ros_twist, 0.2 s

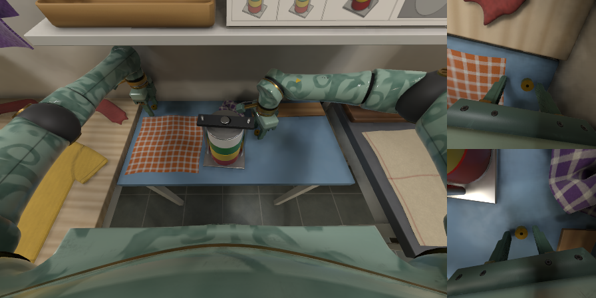R 508 -140 19, 0 0 -100, 96 28 0, 45. L 637 306 19, 0 0 -100, 100 -1 0, 60. Base. Camera 161 0 505, 48 0 -88, -1 -100 0

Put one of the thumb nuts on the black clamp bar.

right_twist: {linear: {x: -0.001, y: 0.000, z: -0.015}, angular: {x: 0.00, y: 0.00, z: 0.00}}
right_gripper: {position: 0.045}
left_twist: {linear: {x: -0.004, y: 0.000, z: -0.013}, angular: {x: 0.00, y: 0.00, z: 0.00}}
left_gripper: {position: 0.060}
cmd_vel: {linear: {x: 0.000, y: 0.000}, angular: {z: 0.00}}
